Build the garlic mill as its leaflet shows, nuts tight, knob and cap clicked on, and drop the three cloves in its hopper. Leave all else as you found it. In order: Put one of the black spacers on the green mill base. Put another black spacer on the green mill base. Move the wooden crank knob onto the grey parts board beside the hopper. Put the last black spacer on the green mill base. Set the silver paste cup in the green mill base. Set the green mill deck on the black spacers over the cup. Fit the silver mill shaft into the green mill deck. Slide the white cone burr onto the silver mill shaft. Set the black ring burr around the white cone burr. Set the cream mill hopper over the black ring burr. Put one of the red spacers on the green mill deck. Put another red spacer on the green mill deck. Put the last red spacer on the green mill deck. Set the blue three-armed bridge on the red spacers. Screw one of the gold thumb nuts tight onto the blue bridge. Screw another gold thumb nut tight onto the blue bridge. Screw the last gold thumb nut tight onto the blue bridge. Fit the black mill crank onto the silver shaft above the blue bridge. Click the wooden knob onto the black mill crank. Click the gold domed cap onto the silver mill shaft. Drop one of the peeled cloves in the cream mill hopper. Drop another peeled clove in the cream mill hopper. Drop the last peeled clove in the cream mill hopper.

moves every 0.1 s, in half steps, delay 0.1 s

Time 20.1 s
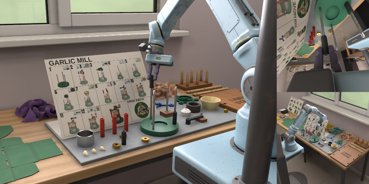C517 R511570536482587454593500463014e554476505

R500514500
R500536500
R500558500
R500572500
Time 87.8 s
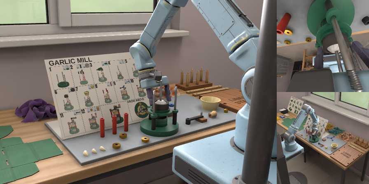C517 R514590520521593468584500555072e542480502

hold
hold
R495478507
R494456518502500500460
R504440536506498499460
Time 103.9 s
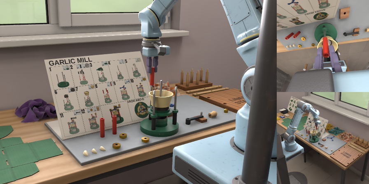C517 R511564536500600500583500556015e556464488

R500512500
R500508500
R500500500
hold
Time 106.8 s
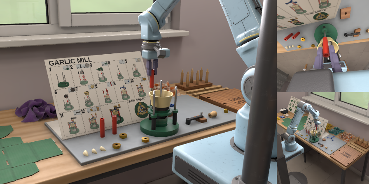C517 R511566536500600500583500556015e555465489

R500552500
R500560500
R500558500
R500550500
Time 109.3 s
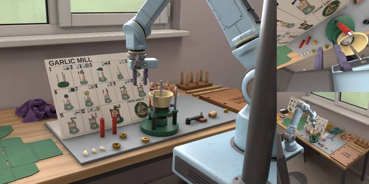C517 R496575526500600500598500522028e543468487

R431556456500550500500
R431556456500548500500
R440556460500544500500
R450556468500538500500
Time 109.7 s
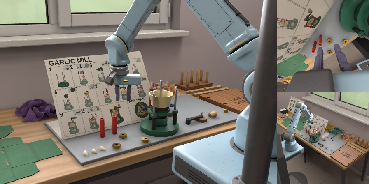C517 R481587516500600500599500485028e528476483

R469546480500522500500
R488536492500508500500
R498518500
R500506500
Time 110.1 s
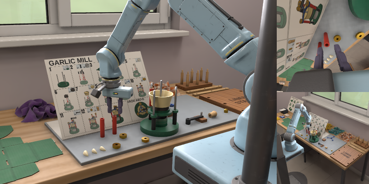C517 R475596513500600500596500471028e518483482

hold
hold
hold
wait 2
R500516502
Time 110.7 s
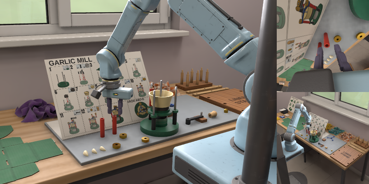C517 R475596513500600500596500472028e518483482

R500532502
R500538502
R502530502
R502516500
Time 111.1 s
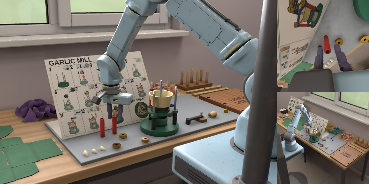C517 R475603513500600500596500472028e516487483

R504506499
hold
R502500500
R500500500500500500483
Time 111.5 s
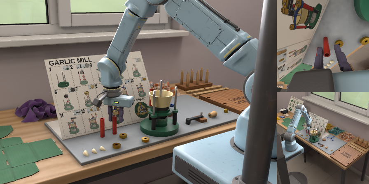C517 R476604513500600500596500472028e515488484

hold
hold
hold
hold
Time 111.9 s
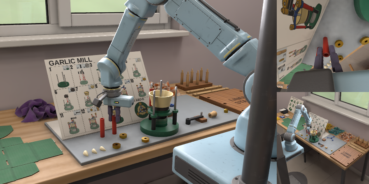C517 R476604513500600500596500472015e515488484

hold
R500500500500500500495
R500500500500500500504
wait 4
R500482500
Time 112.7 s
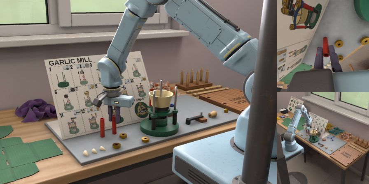C517 R476604513500600500596500472015e515488484

R502460500500502500500
R512434499e534456486
R523418501500502500500e548444483
R537414500500504500500e555440480
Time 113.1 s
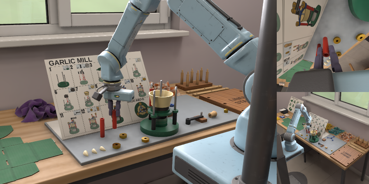C517 R477596513500600500596500471015e519483482

R549420499500506500500
R561424499500508500500
R570430501500510498500
R572434501500510498500
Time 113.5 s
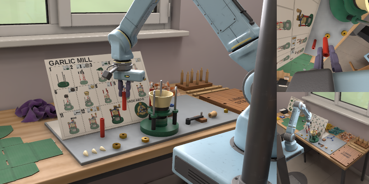C517 R487578513499600500594501467015e532469477

R572434501500510500500
R572432501500508500500
R567436499500508498500
R557448500500508498500
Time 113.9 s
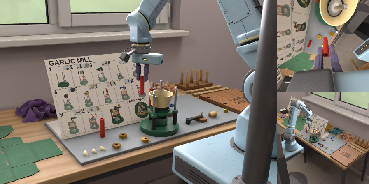C517 R503563513500600500592501460015e547459470

R545458500500506500500
R527480500
R511498502500502500500
R502504502
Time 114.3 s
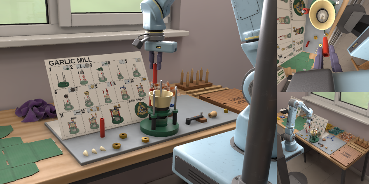C517 R513554513500600500590500456015e556454465

hold
hold
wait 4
R500502498
R498506498
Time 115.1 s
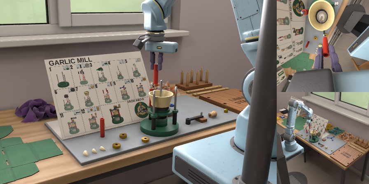C517 R513555513500600500590500456015e556454465

R498510498500502500500
R498510498
R498510498500502500500
R496512499500502500500
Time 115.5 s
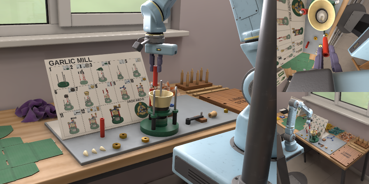C517 R513557513500600500589500455015e555454465

R496512499
R498512498
R500510500
R500510500
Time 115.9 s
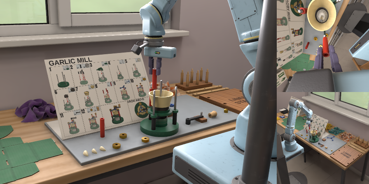C517 R512560512500600500589500454015e554455467

R500512500
R500512500
R500512500
R500512500
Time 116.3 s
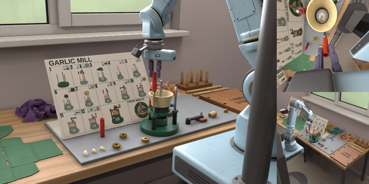C517 R512562512500600500589500454015e553456468

R500512500
R500510500
R500510500
R500510500
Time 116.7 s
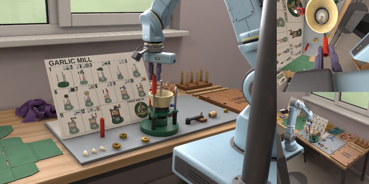C517 R512564512500600500589500454015e551457469

R500508500
hold
hold
R500516500
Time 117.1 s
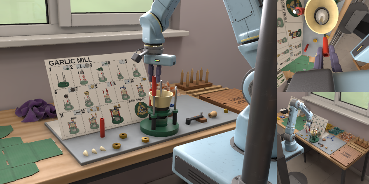C517 R512566512500600500589500454015e551457469

R500534500
R500550500
R500558500
R500558500
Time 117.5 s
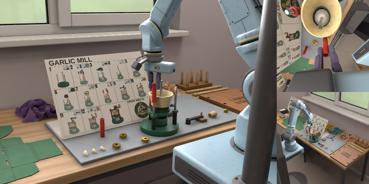C517 R512574512500600500589500454015e547460473

R500550500
R502534500
R500522500
R500510500
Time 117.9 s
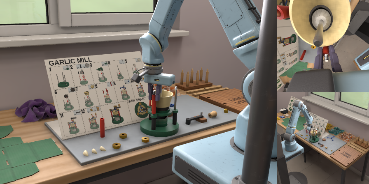C517 R512583512500600500589500454015e542464478

hold
hold
R500500500500500500510
R500500500500500500507
hold
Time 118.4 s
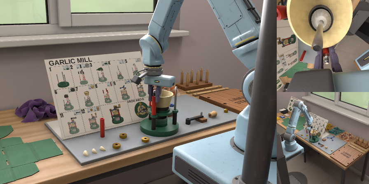C517 R512584512500600500589500454015e541465479

hold
hold
hold
R500480500
R498456500
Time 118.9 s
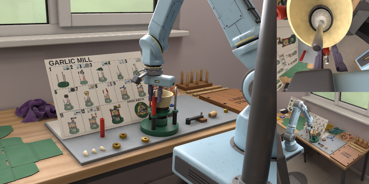C517 R512584512500600500589500454022e541465479

R494438499500502500500
R485434499500506500506
R467460497500514500500
R446494496500522500500
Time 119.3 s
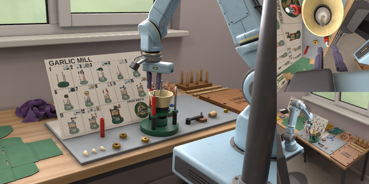C517 R510571512500600500587501451025e546460472

R421524493500530498500
R410536489500536500500
R401542489500540500500
R401542489500540500500
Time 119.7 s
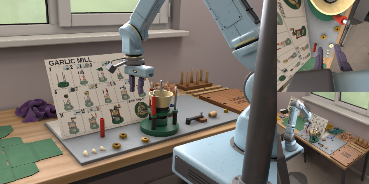C517 R492576511500600500573500432028e535465471

R401544489500540500500
R406544490500538502500
R423554493500532502500
R443562494500524500500e448556507
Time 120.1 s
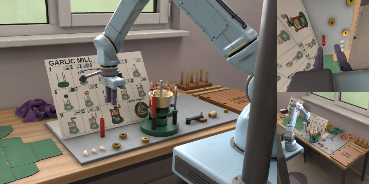C517 R472586508500600500550500414028e518477470

R471554498500512500500
R492538500500504502500
R500522500
hold
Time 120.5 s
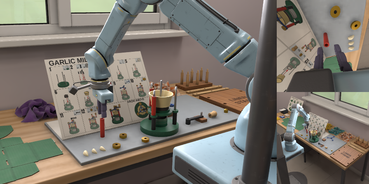C517 R466596508500600500543500410028e510486471

hold
hold
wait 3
R500516500
R500532500
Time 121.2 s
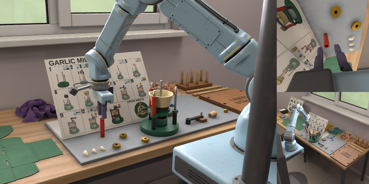C517 R466597508500600500543500410028e510487471

R500538500
R502530500
R502516500
R502506498
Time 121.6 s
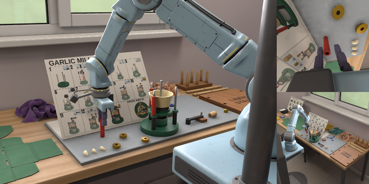C517 R466604508500600500543500410028e507491473

hold
hold
R500500500500500500483
hold
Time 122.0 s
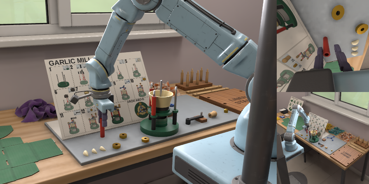C517 R466604507500600500543500410028e507491473

hold
hold
hold
hold
R500480500500500500495
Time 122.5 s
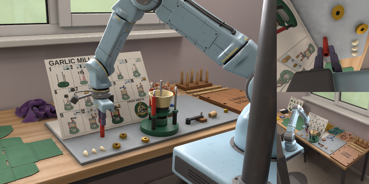C517 R466604507500600500543500410015e507491473

R502454500
R509428502
R518412506500502500500
R537408510500506500500
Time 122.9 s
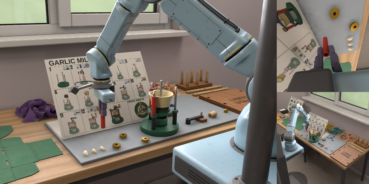C517 R468592508500600500543500410015e510485471

R554416515500510500500
R570428521498512498500
R581440525500514498500
R585446524500514500500
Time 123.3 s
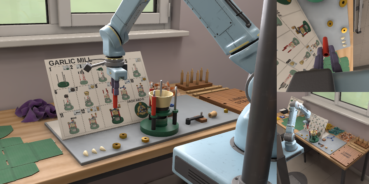C517 R481575511500600500536500407015e523472468

R587446524500514500500
R588446526500516498500
R588446526500516498500
R587446524500514500500
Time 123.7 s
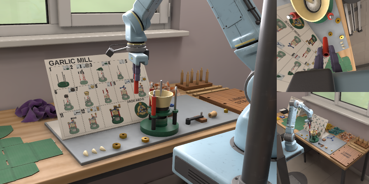C517 R500563517500600500525500403015e537463466

R588446526500514500500
R588446526500516498500
R585450524500514498500
R583456525500514500500
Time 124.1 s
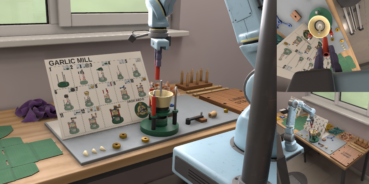C517 R519552522500600500514500401015e551456464

R579468524500514500500
R559504518500510500500
R539534512500506500500
R520542508
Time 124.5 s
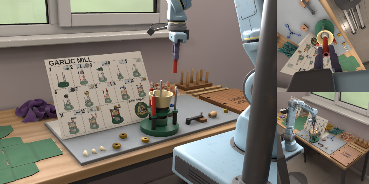C517 R534549526499600500505500400015e559453463

R509536502
R502522500
hold
hold
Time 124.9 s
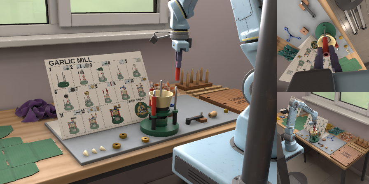C517 R536555527500600500505500400015e557454466

hold
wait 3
R500504500500502498500
R498508500
R496510501
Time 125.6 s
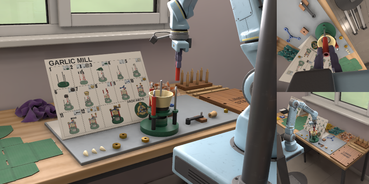C517 R536555527500600499504499400015e557454466

R498510498502502500500
R498512498
R498512500502500498500
R498512500
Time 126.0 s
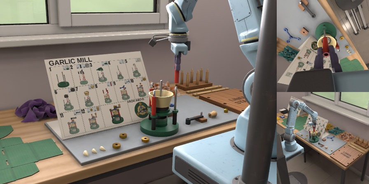C517 R535558527501600500503500400015e555455467

R500510500
R500510500
R500512500
R500512500
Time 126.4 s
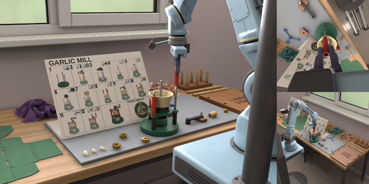C517 R535560527502600501503501400015e554456468

R500512500
R500510500
R500510500
R500512500
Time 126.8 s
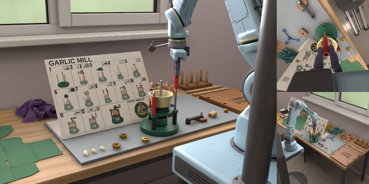C517 R535563527502600501504500400015e552457469

R500512500
R500512500
R500510500
R500506500
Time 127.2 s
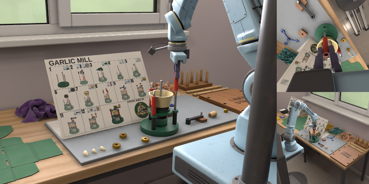C517 R535565527502600501504500400015e551457470

hold
hold
hold
R500516500
R500534500
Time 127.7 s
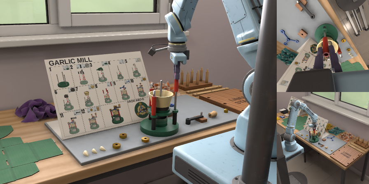C517 R535566527502600501504500400015e551458471

R500550500
R500560500
R502558500
R502550500
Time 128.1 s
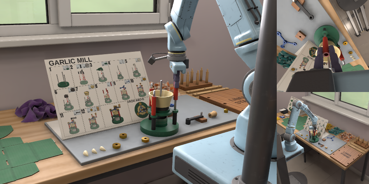C517 R535576527502600501503500400015e546462477

R500532500
R500522500
R500510500
hold
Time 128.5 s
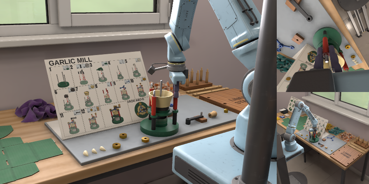C517 R535584527502600501504501400015e543465482

hold
R500500500500502500510
R500500500500502500507
R500500500500500500500
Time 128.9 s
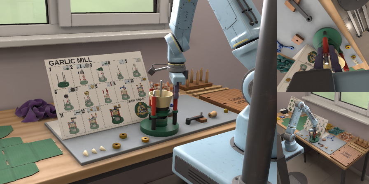C517 R535584527502600501503501400018e543466482

hold
hold
hold
R500480500
R498456502500498500500
